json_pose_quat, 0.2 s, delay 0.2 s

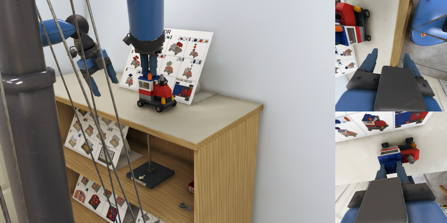R 448 150 135, 1 0 -100, 2 -100 0, 30. L 249 170 123, 33 -9 -94, -94 5 -34, 73. Base. Camera -445 -738 458, 69 62 -36, 66 -75 -3
{"right": {"position": [0.448, 0.150, 0.135], "rotation": [0.002, 1.000, 0.008, 0.004], "gripper": 0.030}, "left": {"position": [0.249, 0.170, 0.123], "rotation": [0.094, -0.672, 0.720, -0.147], "gripper": 0.073}, "base": [0.000, 0.000, 0.000]}

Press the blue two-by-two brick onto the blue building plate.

{"right": {"position": [0.447, 0.149, 0.123], "rotation": [0.003, 1.000, 0.008, 0.002], "gripper": 0.000}, "left": {"position": [0.250, 0.170, 0.123]}}
